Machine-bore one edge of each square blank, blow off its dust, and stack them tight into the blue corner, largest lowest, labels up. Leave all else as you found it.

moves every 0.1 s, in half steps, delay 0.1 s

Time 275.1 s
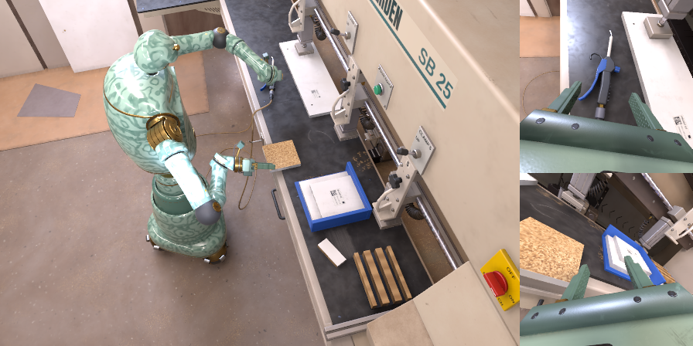C555 R496845510599516505516422439062e439815438 L498840640505571570600500492085e441790649

R446540564444474478500
R456550565444476478500
R467558563443478477500
R474560561446482477500
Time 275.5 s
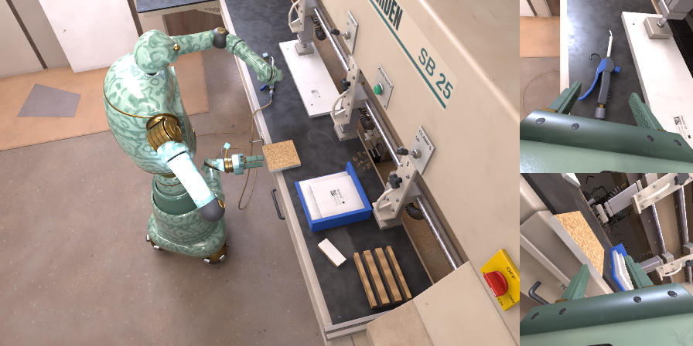C555 R485854524598505518509403478062e441824445 L498840640505571570600500492085e441790649

R486538537464488485500
hold
hold
hold
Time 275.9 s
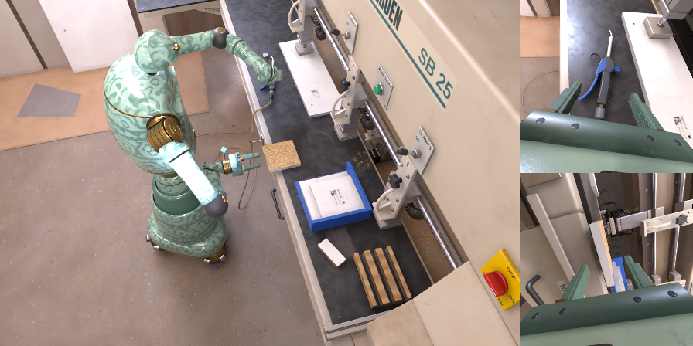C555 R483861530597500525500400500062e443829453 L498840640505571570600500492085e441790649

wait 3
R500498500
hold
hold
R500500500
hold
R512502504500500500482
